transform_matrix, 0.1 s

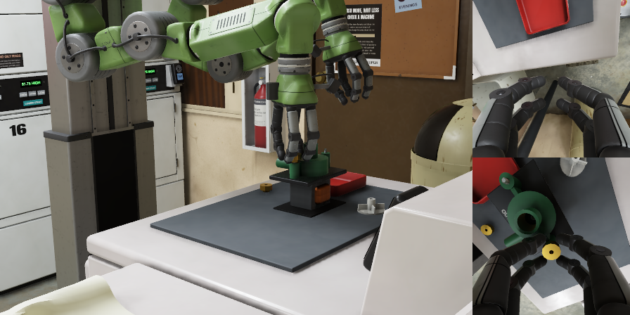R 574 -58 124, 0 0 -100, 88 -48 0, 13, tips 19 -15 147, 18 15 147, -18 15 147, -18 -15 147. L 487 282 189, 30 6 -95, -92 27 -27, 16, tips 18 16 147, 18 -16 147, -18 -16 147, -18 16 147. Base. Camera 1282 -985 378, -66 72 -22, 74 68 -2
right matrix: 0.482 0.876 0.000 0.574 0.876 -0.482 -0.001 -0.058 -0.001 0.001 -1.000 0.124; gripper: 0.013; thumb: 0.019 -0.015 0.147; index: 0.018 0.015 0.147; middle: -0.018 0.015 0.147; ring: -0.018 -0.015 0.147
left matrix: -0.237 -0.925 0.298 0.487 -0.962 0.266 0.060 0.282 -0.135 -0.272 -0.953 0.189; gripper: 0.016; thumb: 0.018 0.016 0.147; index: 0.018 -0.016 0.147; middle: -0.018 -0.016 0.147; ring: -0.018 0.016 0.147
base: 0.000 0.000 0.000

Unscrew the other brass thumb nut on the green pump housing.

right matrix: 0.470 0.883 -0.001 0.574 0.883 -0.470 -0.001 -0.057 -0.002 0.000 -1.000 0.124; gripper: 0.002; thumb: 0.019 -0.009 0.147; index: 0.018 0.010 0.147; middle: -0.018 0.009 0.147; ring: -0.018 -0.009 0.147
left matrix: -0.239 -0.925 0.297 0.487 -0.962 0.267 0.059 0.282 -0.134 -0.271 -0.953 0.189; thumb: 0.018 0.017 0.147
